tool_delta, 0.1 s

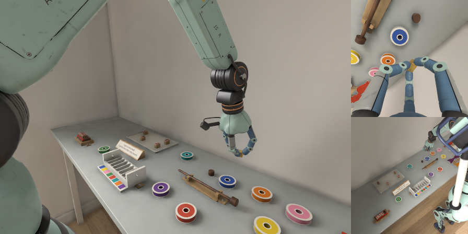R 199 259 517, 22 96 15, 56 -25 79, 15, tips 0 -6 145, 18 9 146, -18 9 146. Base. Camera 372, 0 26 97, 100 2 0

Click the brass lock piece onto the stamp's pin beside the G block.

R560491483494502490485t500505498i492496497m508496497
